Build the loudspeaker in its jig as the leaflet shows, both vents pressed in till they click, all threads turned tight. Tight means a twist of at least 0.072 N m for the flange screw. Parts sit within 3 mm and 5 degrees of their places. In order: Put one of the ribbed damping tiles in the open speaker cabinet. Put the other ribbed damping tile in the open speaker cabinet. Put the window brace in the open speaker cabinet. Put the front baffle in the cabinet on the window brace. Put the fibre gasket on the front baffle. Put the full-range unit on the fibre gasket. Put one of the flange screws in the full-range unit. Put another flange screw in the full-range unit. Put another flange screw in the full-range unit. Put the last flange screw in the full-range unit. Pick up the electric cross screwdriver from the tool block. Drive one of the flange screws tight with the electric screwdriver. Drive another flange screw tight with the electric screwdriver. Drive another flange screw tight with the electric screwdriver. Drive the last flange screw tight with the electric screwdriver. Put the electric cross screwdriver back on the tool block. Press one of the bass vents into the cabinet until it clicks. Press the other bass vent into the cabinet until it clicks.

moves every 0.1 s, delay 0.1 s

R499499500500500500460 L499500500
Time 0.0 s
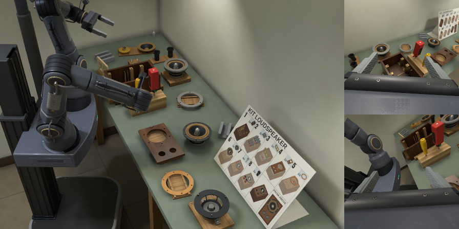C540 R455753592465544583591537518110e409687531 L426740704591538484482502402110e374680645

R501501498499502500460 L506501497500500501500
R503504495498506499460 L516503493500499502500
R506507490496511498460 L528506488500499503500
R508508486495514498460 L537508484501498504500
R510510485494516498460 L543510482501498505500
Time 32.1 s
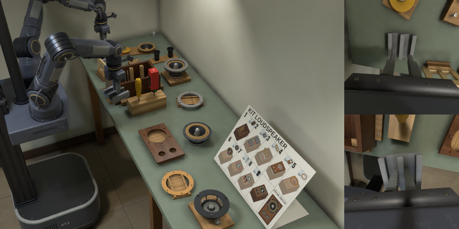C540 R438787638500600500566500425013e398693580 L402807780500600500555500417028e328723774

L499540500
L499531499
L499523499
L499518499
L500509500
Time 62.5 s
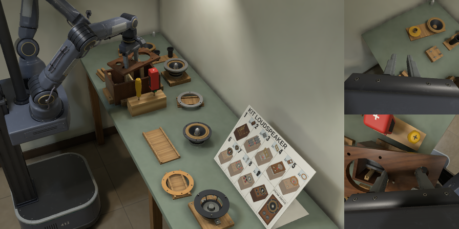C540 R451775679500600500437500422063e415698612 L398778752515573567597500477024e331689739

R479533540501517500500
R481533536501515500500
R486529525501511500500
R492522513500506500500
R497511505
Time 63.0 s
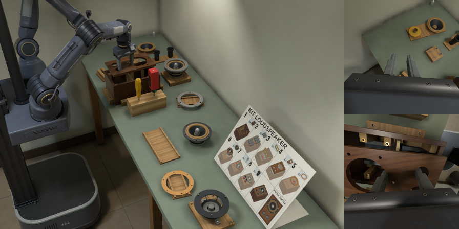C540 R443790694500600500421500438062e418703625 L398778752515573567597500477024e331689739

hold
R499499499
hold
R500499498501500499500
R503501494502501499500
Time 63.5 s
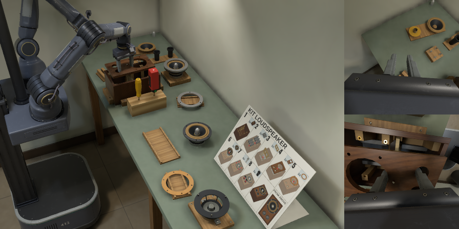C540 R443793695500600500421500439062e419704626 L398778752515573567597500477024e331689739

R505504488503501498500
R506506487504501498500
R504506489504501499500
R502506494502501499500
R501505497
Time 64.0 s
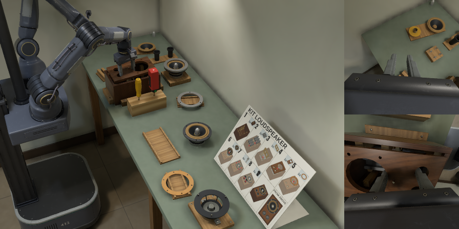C540 R445796690502600505420505441062e419703621 L398778752515573567597500477024e331689739

R499503498
R498501497
R498499496
R498499496
R498501497
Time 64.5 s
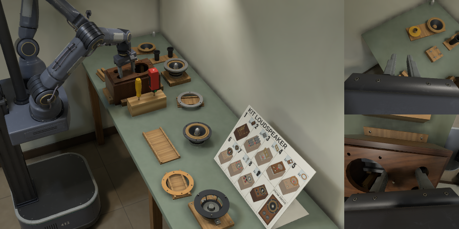C540 R445797689503600506420506441062e419703620 L398778752515573567597500477024e331689739

R498504497498500500500
R498506497
R498506498498499501500
R498505499498499501500
R499504499497499501500
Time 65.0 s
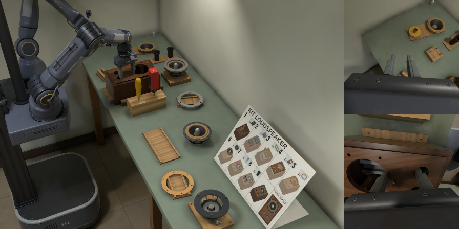C540 R445799689502600503419503442062e420704622 L398778752515573567597500477024e331689739

R499503500498499501500
R499502500499499501500
R499501500
hold
hold
R499500500500499500514
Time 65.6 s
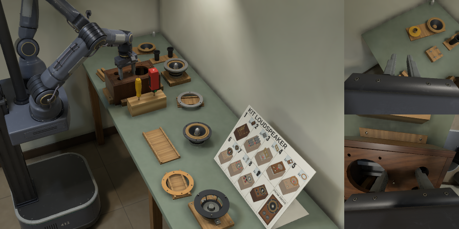C540 R445801689501600500419501441062e421705624 L398778752515573567597500477024e331689739

hold
hold
hold
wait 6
R500499498
hold
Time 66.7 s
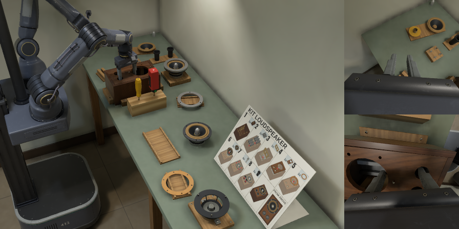C540 R445801689501600500420501440076e421706624 L398778752515573567597500477024e331689739

hold
hold
R499487499
R500473497500500500460
R503464487498501499460
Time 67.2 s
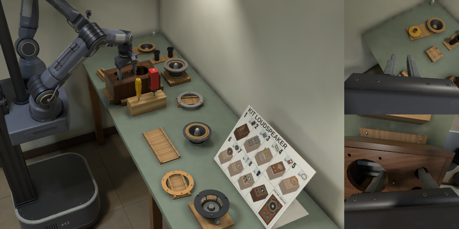C540 R445797689500600500420501440076e419704622 L398778752515573567597500477024e331689739

R507461475497502498460
R510463464496502497461
R512467457495502497500
R514470453494503496500
R515472451493503496500
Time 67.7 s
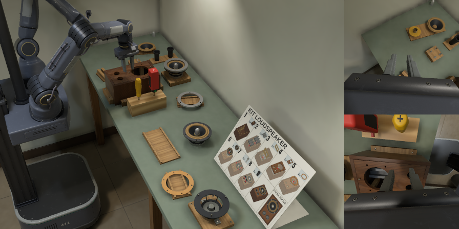C540 R450779673505600494418500443027e410695610 L398778752515573567597500477024e331689739

R515477450493503496500
R515483449493504496500
R515492446493504496500
R515499447493503497500
R516505446492503497500
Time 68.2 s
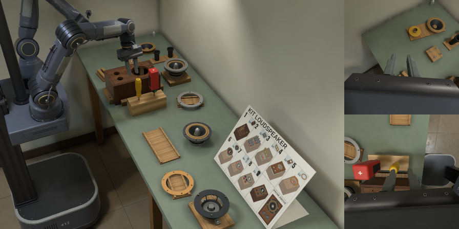C540 R458770649511598483415500448027e403691601 L398778752515573567597500477024e331689739

R516509446492503496500
R515512446492503496500
R515511446492504497500
R515511448493504497500
R516511447493503496500
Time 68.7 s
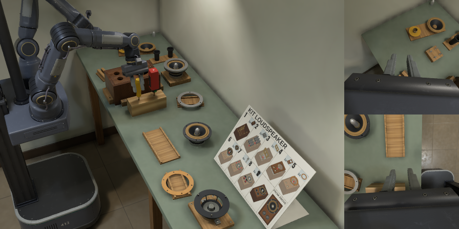C540 R467776617515593467411498454027e400691593 L398778752515573567597500477024e331689739

R515511447493503496500
R514511448492503497500
R515512447492503497500
R515512446492503496500
R515511446493503496500
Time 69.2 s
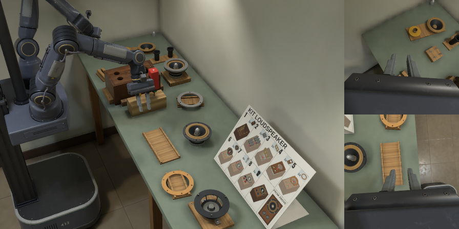C540 R476782589518587454409497460027e403693590 L398778752515573567597500477024e331689739

R515510447493503496500
R515510448492503496500
R514511448492503497500
R514510449493503497500
R515510447493503496500
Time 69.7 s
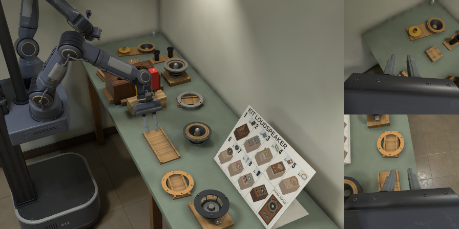C540 R484788564520580443407498465027e408697588 L398777752515573567597500477024e331689739

R515511447492503496500
R515511447492503496500
R515511448492503496500
R514514450493503496500
R510524463495503497500
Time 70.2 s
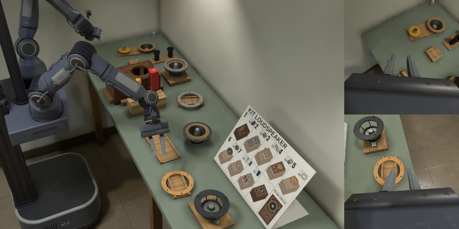C540 R493795533521569430404499471027e420709583 L398777752515573567597500477024e331689739

R506535476497502498500
R503535490
R501526498499500499500
R499514501
hold
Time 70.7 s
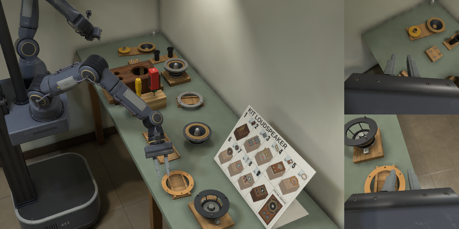C540 R496810523520566427404500473027e427719582 L398777751515573567597500477024e331689739

hold
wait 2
R499499502
R499498502
hold
hold
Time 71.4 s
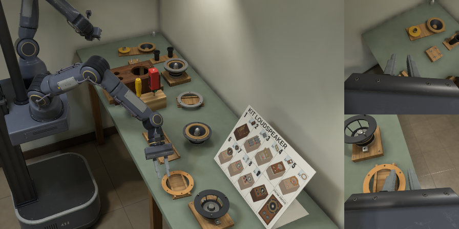C540 R496811524520565427404500473027e428719582 L398777752515573567597500477024e331689739

hold
R498508501
R499518502
R499525502
R499524501
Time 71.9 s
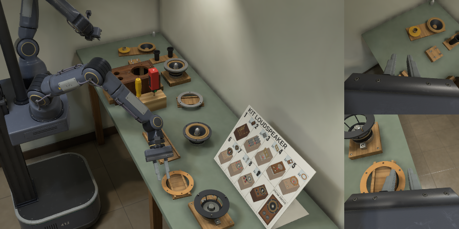C540 R496816525520565427404500473027e429722583 L398777752515573567597500477024e331689739

R499522501
R499515501
R499507501
hold
R499499500
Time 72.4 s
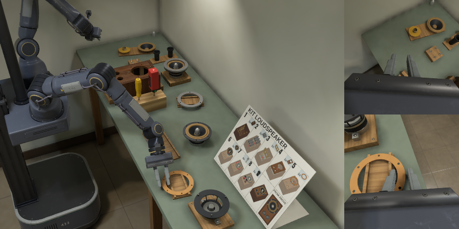C540 R496825525520565427404500473027e433728583 L398777752515573567597500477024e331689739

R499499500500500500495
hold
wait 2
R498498500500500500495
hold
R499499501500500500495
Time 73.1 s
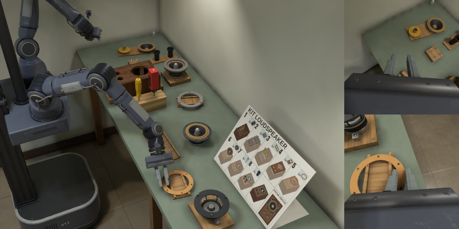C540 R496825525520565427404500473018e433728583 L398777752515573567597500477024e331689739

R499499501
R499499501500499500495
hold
hold
R499485500
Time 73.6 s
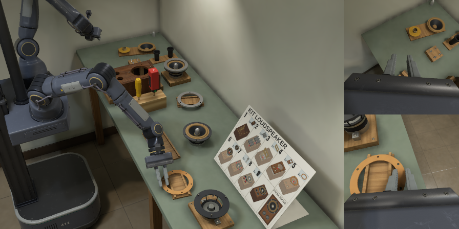C540 R496825525521565427404500472017e433728583 L398777752515573567597500477024e331689739

R499470500
R499456501
R499448502
R497447512500497500500
R495451523500493500500
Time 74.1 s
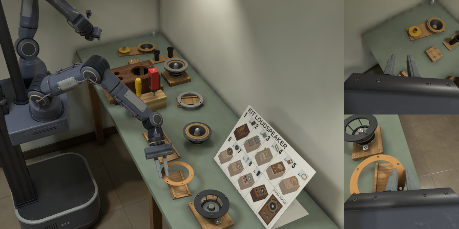C540 R496806526521566428404500472017e424714583 L398777751515573567597500477024e331689739

R493462537500489500500
R492474548500485500500
R492481555500483500500
R492483555500484500500
R492484555500484500500
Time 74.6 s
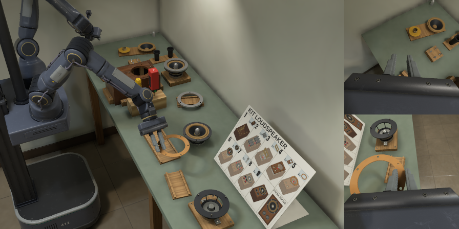C540 R492789549539565435414500449017e410698588 L398777752515573567597500477024e331689739

R491484555500483500500
R490483555500483500500
R491483555500483500500
R491483557500483500500
R491483557500483500500
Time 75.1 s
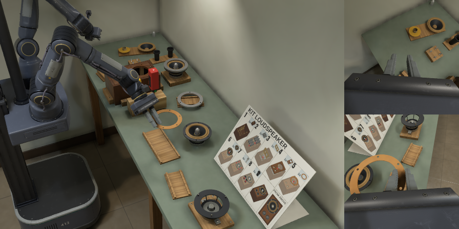C540 R488782575555565448431500427017e400691590 L398777752515573567597500477024e331689739

R490483556501483500500
R490484556501483500500
R490484556500483500500
R490484556500483500500
R490484557500483500500
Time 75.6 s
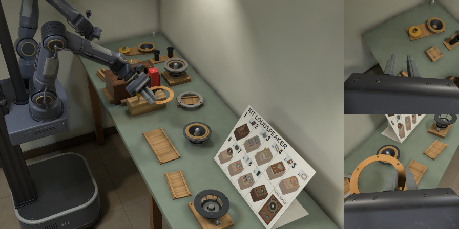C540 R483772608569565470460500408017e390687591 L398778752515573567597500477024e331689739

R490485558500482500500
R489489557500482500500
R489493557500483500500
R488496559500482500500
R488497558501482500500
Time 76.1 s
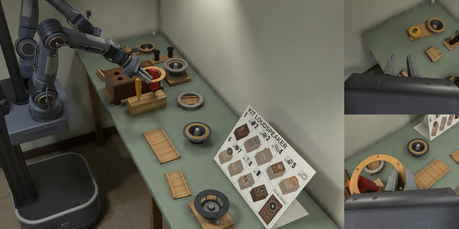C540 R478767639575565493491499400017e391686594 L398778752515573567597500477024e331689739

R488498558501482500500
R488498559500482500500
R488503558500483500500
R488509556500483500500
R489521550501484500500
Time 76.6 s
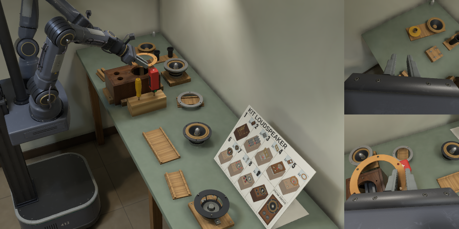C540 R472768670574566517523499403017e398688603 L398778752515573567597500477024e331689739

R490533544501486500500
R492542534501489500500e531518526
R494545524500493500500
R496539511500496500500
R498528503
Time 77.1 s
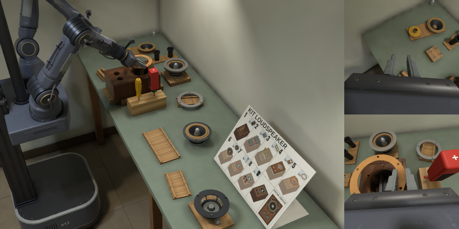C540 R468787689568566532542500409017e412697615 L398778752515573567597500477024e331689739

R499515499
hold
hold
hold
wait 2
R500499497
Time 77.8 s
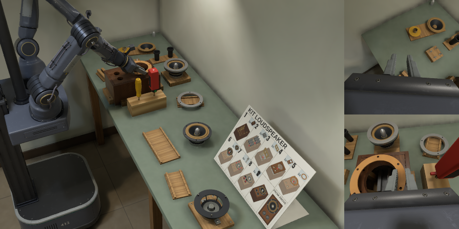C540 R468793690568566532543500410017e415699617 L398778752515573567597500477024e331689739

hold
hold
hold
R500502500500502500500
R500504500500503500500
R499505500500503500500
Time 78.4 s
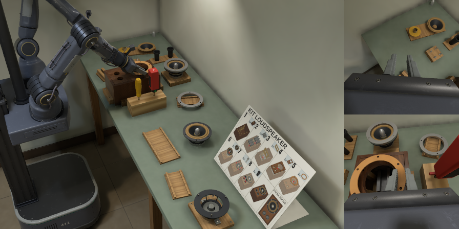C540 R468793689569566531542500409017e415699617 L398778752515573567597500477024e331689739

R499505500500503500500
R499506500
R499506499
hold
hold
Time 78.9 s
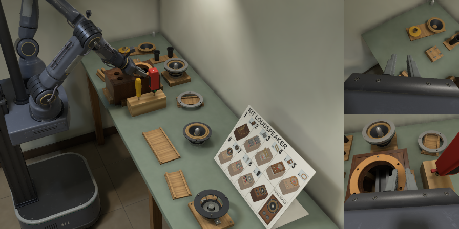C540 R468796689570566529538500408017e417701619 L398778752515573567597500477024e331689739

hold
R500500500501500500513
hold
hold
hold
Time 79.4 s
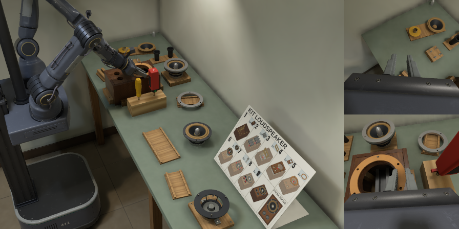C540 R468796689570565529538501408018e417701619 L398778752515573567597500477024e331689739

R499500499
hold
hold
hold
R499487499
R500473498500500500510
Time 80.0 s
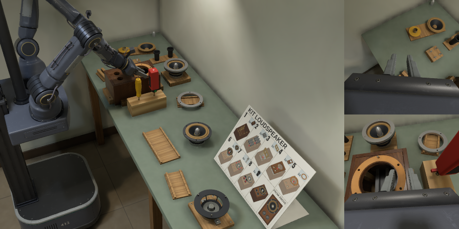C540 R468796689570566529538501408030e417701619 L398778752515573567597500477024e331689739

R504458494
R509451487 L499499499
R513450480500499500500
R517454475
R523467467
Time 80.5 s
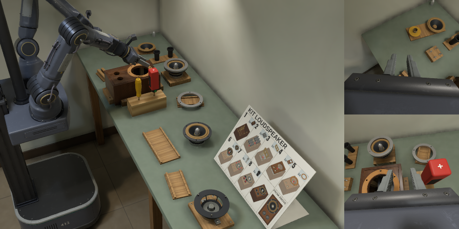C540 R474772681570566530539500408040e403690605 L398778752515573567597500477024e331689739

R528479461500499500500
R532490456
R532497454500499499500
R532503454
R531506455500499499500
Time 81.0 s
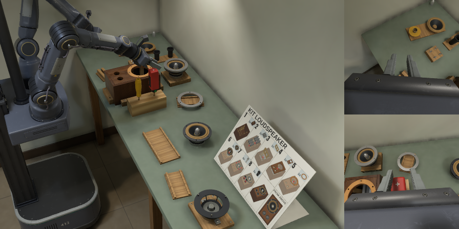C540 R490767659569565531540501408040e400690594 L398778752515573567597500477024e331689739

R532510455
R531514456
R530518458500499500500
R529520458
R529521458499499499500
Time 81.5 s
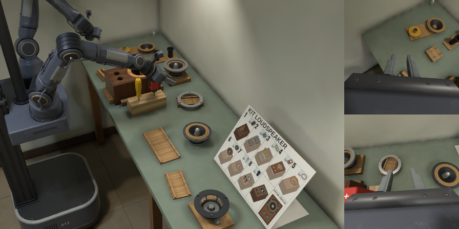C540 R505774639569565532541501409040e406696585 L398778752515573567597500477024e331689739

R529522458499499499500
R529523458
R529523458500499500500
R528523459
R528523459500499499500
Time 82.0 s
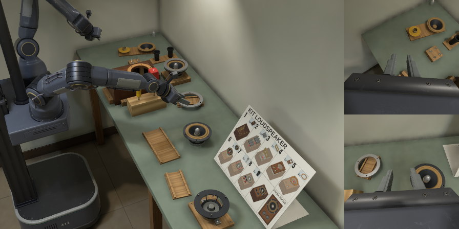C540 R521786617568565533543501410040e416715567 L398777752515573567597500477024e331689739

R527522461
R525521464
R517521476
R508520489
R502512497
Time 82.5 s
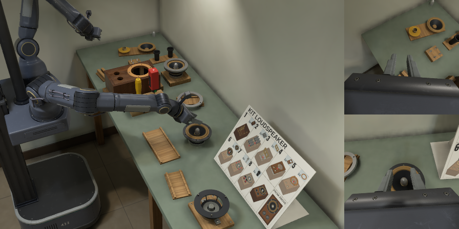C540 R534800599568565534544500410040e422740556 L398777751515573567597500477024e331689739

R499503499
R498499500
hold
hold
R499498501500499500500
R499504502
